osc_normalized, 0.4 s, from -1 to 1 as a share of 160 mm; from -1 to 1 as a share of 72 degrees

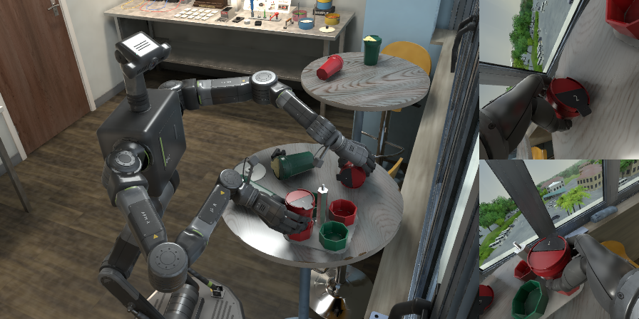R 506 -163 1129, 71 47 -53, 56 -83 2, 64, tips 15 5 124, 21 85 125, 4 84 125, -13 83 122, -27 80 109. L 664 122 1085, 11 44 -89, -97 24 0, 65, tips 16 -6 124, 21 -86 125, 4 -85 125, -13 -84 122, -28 -83 109. Base. Camera 591 -1115 2014, -21 78 -59, 98 21 -6

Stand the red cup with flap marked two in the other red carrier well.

[0.000, 0.000, 0.000, 0.000, 0.000, 0.000, -0.41, 0.008, -0.176, 0.018, 0.002, 0.106, 0.008, -0.001, 0.069, 0.012, 0.001, 0.037, 0.006, 0.000, 0.013, 0.000, -0.012, -0.099, 0.160, -0.090, 0.020, 0.000, -0.04, 0.000, 0.000, 0.000, 0.000, 0.000, 0.000, 0.000, 0.000, 0.000, 0.000, 0.000, 0.000, 0.000, 0.000, 0.000, 0.000, 0.000, 0.000]
